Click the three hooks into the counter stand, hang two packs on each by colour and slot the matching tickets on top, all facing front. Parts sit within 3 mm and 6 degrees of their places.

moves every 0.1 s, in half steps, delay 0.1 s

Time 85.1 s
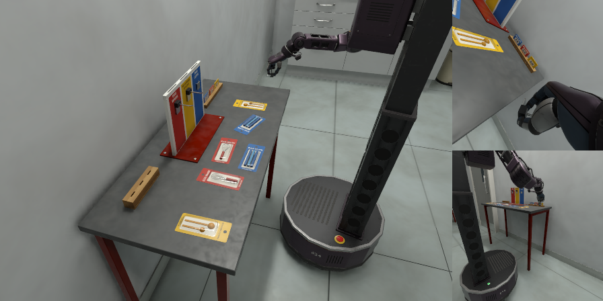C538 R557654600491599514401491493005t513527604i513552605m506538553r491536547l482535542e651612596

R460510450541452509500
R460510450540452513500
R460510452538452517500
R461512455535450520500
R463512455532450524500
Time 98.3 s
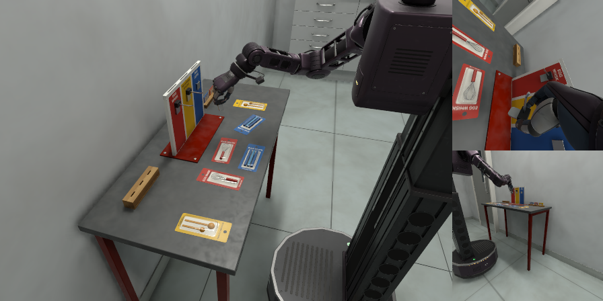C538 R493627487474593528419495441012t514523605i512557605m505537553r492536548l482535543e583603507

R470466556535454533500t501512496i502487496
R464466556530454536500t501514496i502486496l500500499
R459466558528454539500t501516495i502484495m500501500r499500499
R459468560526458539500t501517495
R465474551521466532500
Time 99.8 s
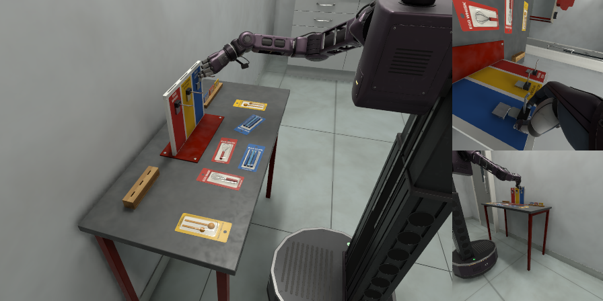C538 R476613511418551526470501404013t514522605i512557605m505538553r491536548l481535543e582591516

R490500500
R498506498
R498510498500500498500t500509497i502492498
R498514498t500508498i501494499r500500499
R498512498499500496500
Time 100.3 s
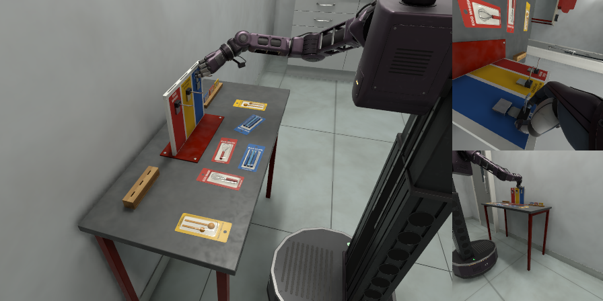C538 R473614511418552525472502404012t514522605i513557605m505538553r491536548l481535543e579591515

R500514498t500507499
R500512498498500498500i501491498
R500508498i501492498
R500502498500500498500i501491498
Ri501493498
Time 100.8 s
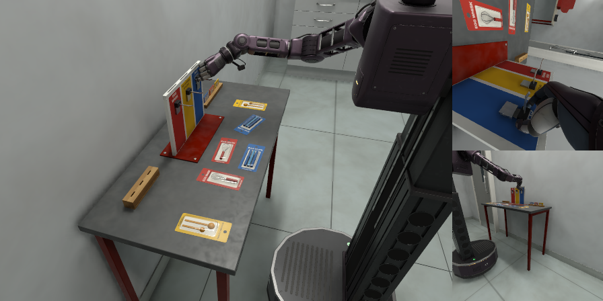C538 R473617511420554525472502404012t514523605i513557605m505538553r491536547l481535543e579592514

Rt499507498
R500500498
R500504498
R501508496
R499508496
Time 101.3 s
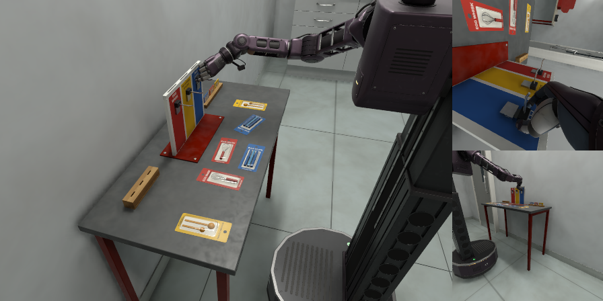C538 R473618512420555525472502404012t513523604i513557605m505538553r491536547l481535543e578592514

R499506496t500505499i501495499
Rt500502500i500498500
Rt500499500i500501500
Rt500497500i500503500
R500500498t500495500i500505500
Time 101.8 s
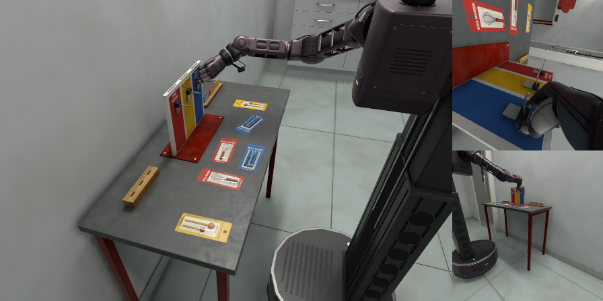C538 R473619511420555525472502404014t513522605i512558605m505538553r491536547l481535543e578593513

Rt499493500i500506500m500499504r500500503l500500502
Rt499492500i500504500m500498506r500499503l501499504
Rt499493500m500499506r500498506l501499503
Rm500500505r500499503l501498503
Rm500500504r500501503l501499502
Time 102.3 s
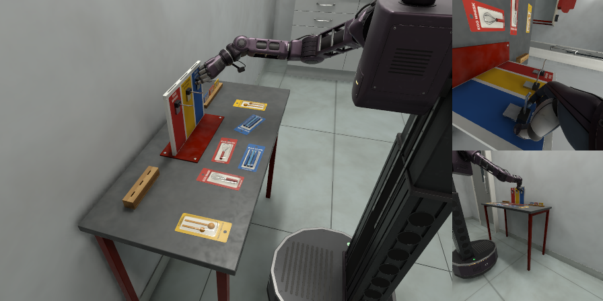C538 R473619511420555525472502404023t513514604i512564605m505536558r491535551l482534546e578593513

Rt499498500r500500502l501499502
hold
Rt499499500l500500501
R500496498t499500500r500500501l500500501
R500486498r500500501
R500476498
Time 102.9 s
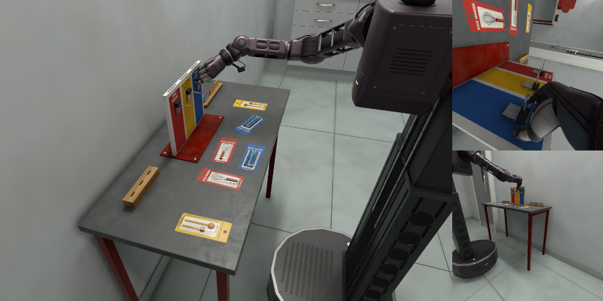C538 R473619511420555525472502404025t513512604i513564605m505536562r491534554l482533549e578593513

R500472498t498501500
R500474500
R504480513498500500500t498502500
R508490524498502502500
R510502526498504502500
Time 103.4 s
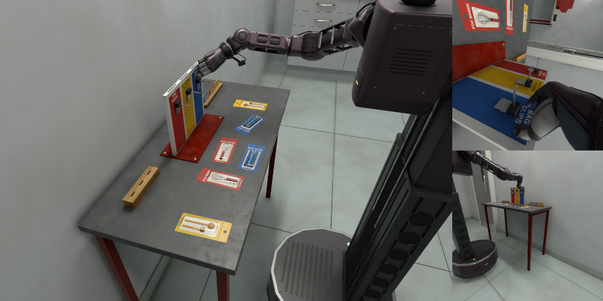C538 R474613513420555524472501404023t513515604i513564605m505536562r491534555l482533550e579590515

R507510519498502502500
R504516511
R500520502t500499500
R498524498
R498528498
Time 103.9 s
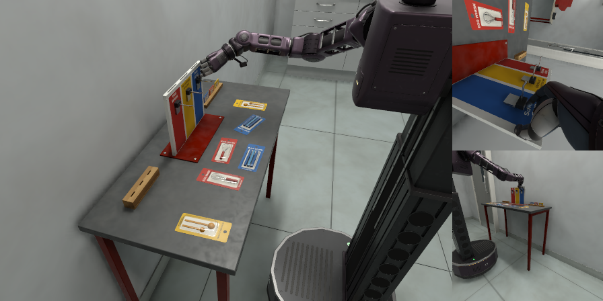C538 R475615517420554525470500404022t512515604i512564605m505536562r491534555l482533550e580591515

R498536498500500498500t501500500
R496542497i502500501
R496542497
hold
Ri503499501
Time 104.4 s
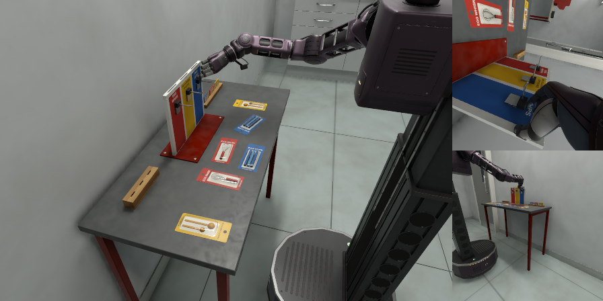C538 R476616517418551525470497405024t512514604i511565605m505536562r491534555l482533550e580593514

hold
R495536495i503498501
R495522495i504498501
R497506495
R505492493
R518480489
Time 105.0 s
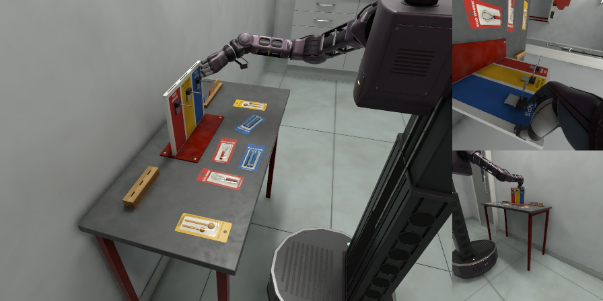C538 R476616517419553524470497405023t512515604i512563605m505536562r491534555l482533550e580593514

R531476485
R535478486i499501500
R524488490
Ri498501499
hold
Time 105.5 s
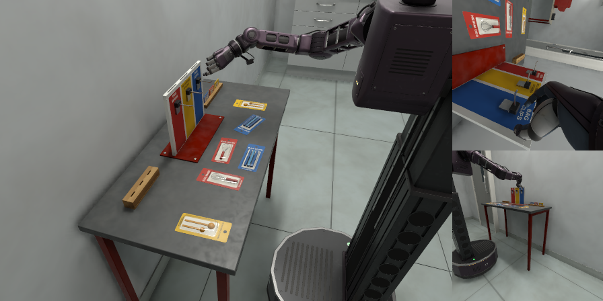C538 R482612515420554525470500405023t512515604i514564606m505536562r491534555l482533550e587590518

hold
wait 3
R502498498
hold
hold
R500500498
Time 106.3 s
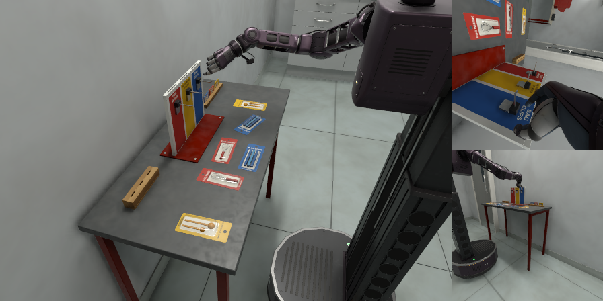C538 R482612515420554525470500405023t512515604i513564605m505536562r491534555l482533550e588590518

hold
Rt500499501i500501501m500500501
Rt500494501i501508502m500501510
Rt500485501i504516501m499511528
Rt500479499i505518499m499537540
Rt500481498i505517497m500549532
Ri504511498m501541516
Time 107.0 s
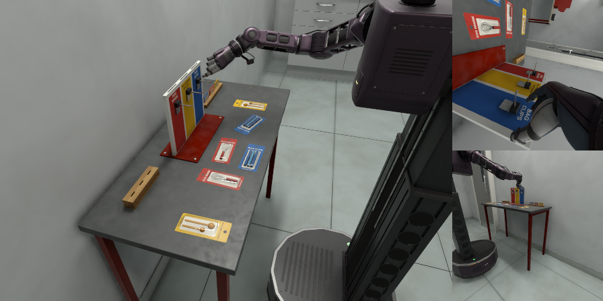C538 R482612515420554525470500405048t512501606i516578606m504546590r491534555l482533550e587590518

Rm501524502
Rm501509499
hold
R507500483499500496500t500511501i500488501m500489500
R518502458498500489500m500488500
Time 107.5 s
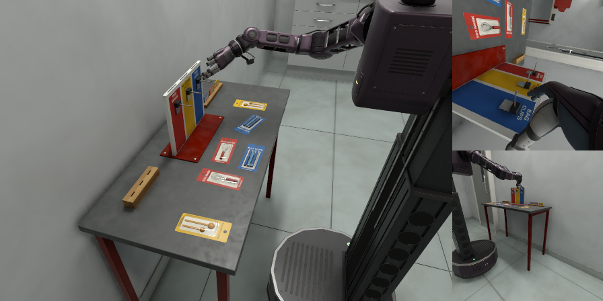C538 R482612515420554525470500405081t512490603i520589604m505589605r491534555l482533550e587590518

R529506430495502481500t500514501i500487501m500488500
R538510401490502474500i500494500m500493500
R541514385489500470500t501512500i500494500m500494499
R540520379490500468500t500503500i500498500m500496500
R534526378488502465500t500502500m500498500
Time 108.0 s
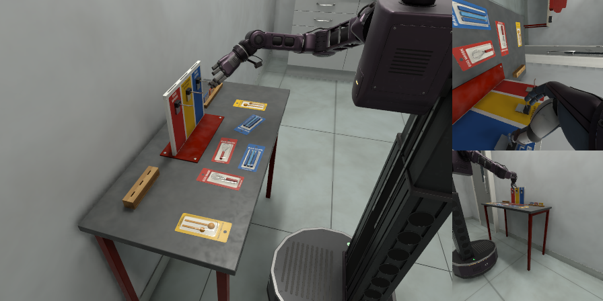C538 R490615495432569522469500405055t513507605i520574606m505574605r491534555l482533550e590589519

R530532379488502465500t501518497i499490499m500489499r500500499l500501499
R521540382488500465500t500499500i500498500m500498500r500500501l500500501
R514546389488500467500t501510498i500494499m500494499r500500499l500500499
R505552391488502467500t499490500i501504500m500504500r500500501l500500501
R499560390488502465500m500503500
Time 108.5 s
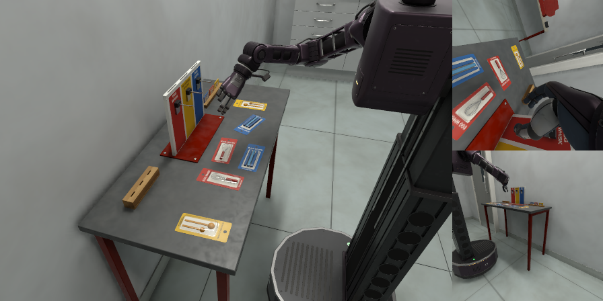C538 R498625465456589515468500405040t513515604i519568605m505567605r491534555l482533550e579596511

R491568393488500465500m500504501
R484576396488500467500
R478578405489500470500
R473578412489502472500
R475566426492502476500
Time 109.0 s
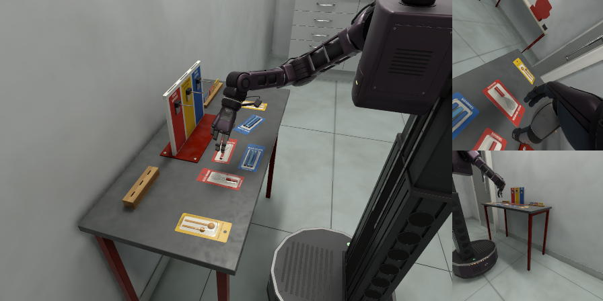C538 R496644437486599505468500405050t512508604i520571605m505571605r491534556l482533550e564605491

R483548448495500485500
R491528470495500491500
R496512487
hold
hold
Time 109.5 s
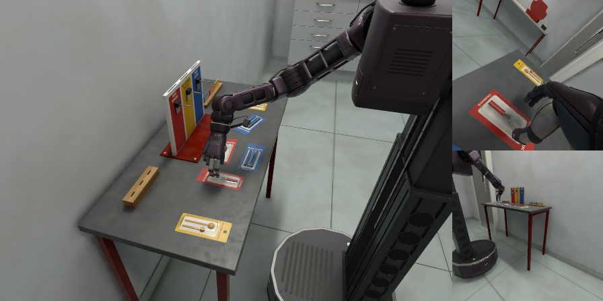C538 R492655425500600500467500406050t512508604i520571605m505571605r491534556l482533550e556606477

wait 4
R500500498
hold
R500500498
hold
R500502498
R502516498
R502532498
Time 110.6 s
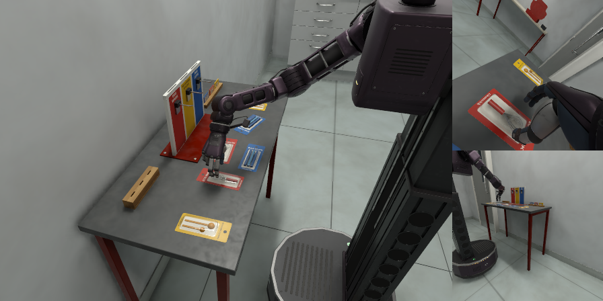C538 R492656425500600500467500406050t512508604i520571605m505571605r491534556l482533550e556606477

R503536496
R503530496502502500500t500506500i500495500m500495500
R502524498
R502520500i500495500m500495500
R500512498t500504500i500495500m500495500
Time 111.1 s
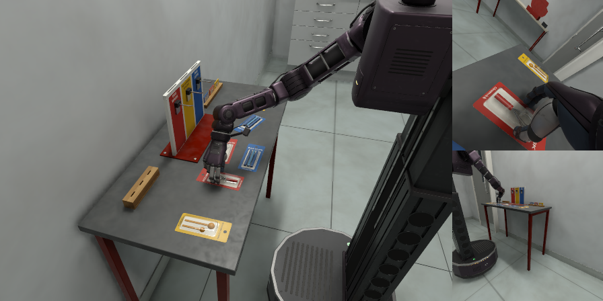C538 R492664425500600500466500406041t512513604i520567605m505567605r491534556l482533550e557608474

R500504498t500499500i500495500m500495500
Rt501503500i500499500m500499500
Rt501508499i499498500m500498499r500500498l501500498
Rt501514498i499497499m500496498
Ri499496499r500500497
Rt501513498i500494499m500494499l501500498
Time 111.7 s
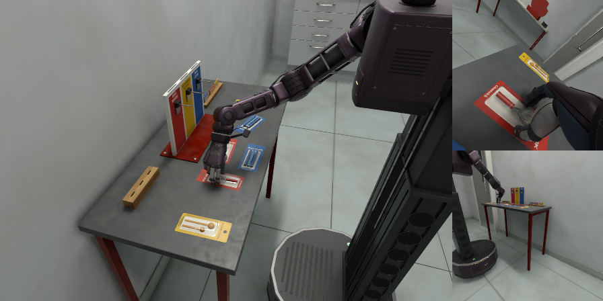C538 R492665425500600500466500406038t512514604i520564605m505564605r492534554l482533549e557608473

Rr500500498
R500498498r500500498l500500498
R502478498501500504500r500500498l500500498
R506452503503500509500
R518430513510498526500r500500498l500500498
R531420522516498546500
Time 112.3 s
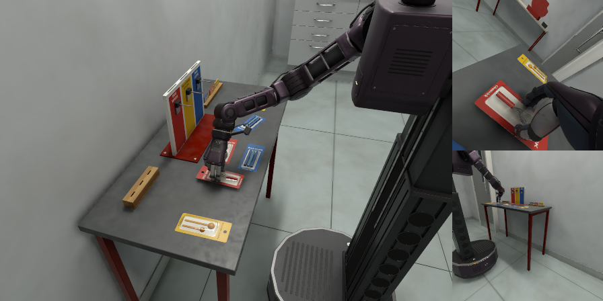C538 R493660425497600501466500406037t512515604i520564605m505564605r492534551l482533546e558608476

R534422528520498556500
R529428534522498561500r500501498l500501499
R516440537521498563500
R503452539521498563500
R492464545521500563500
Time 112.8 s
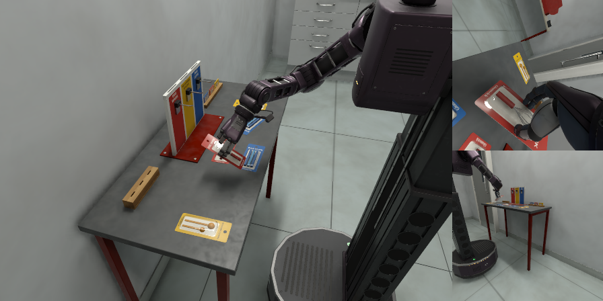C538 R498641434450585517468500405037t512515604i520564605m505564605r492535548l482534544e574610493

R483472550521500563500r500501499l500501499
R472482552523498563500
R462490554523498563500
R449502558521500563500
R443512559520500560500
